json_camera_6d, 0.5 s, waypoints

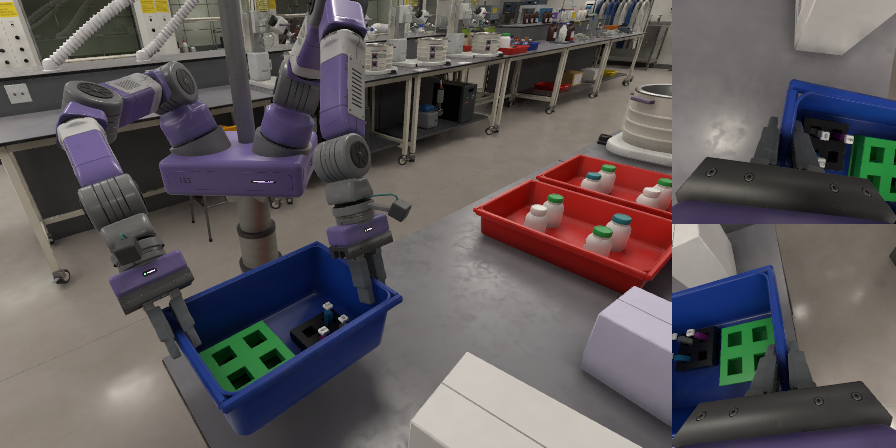R -211 167 541, 47 88 -7, -78 37 -51, 17. L 61 113 645, 23 96 13, -78 27 -57, 19. Camera 547, -3 -87 -49
{"right": {"position": [-0.211, 0.167, 0.541], "rotation": [0.417, -0.295, -0.860, -0.777, 0.375, -0.506], "gripper": 0.017}, "left": {"position": [0.061, 0.113, 0.645], "rotation": [0.587, -0.028, -0.809, -0.776, 0.266, -0.572], "gripper": 0.019}}

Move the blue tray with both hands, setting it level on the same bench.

{"right": {"position": [-0.065, 0.106, 0.634], "rotation": [0.414, -0.295, -0.861, -0.773, 0.385, -0.504], "gripper": 0.000}, "left": {"position": [0.207, 0.053, 0.736], "rotation": [0.588, -0.032, -0.808, -0.775, 0.263, -0.575], "gripper": 0.000}}
